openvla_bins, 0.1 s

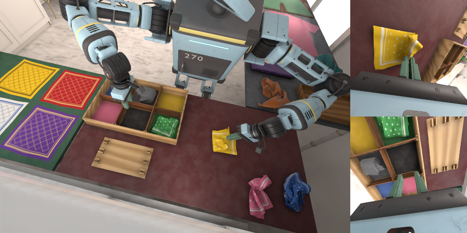R -210 -62 703, -7 52 85, -23 82 -52, 30. L 278 110 804, -65 31 69, -74 -45 -50, 4. Base. Camera 793, 9 -51 -86

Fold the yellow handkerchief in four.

128 128 128 128 128 128 70 133 131 132 129 123 131 9 128 128 128
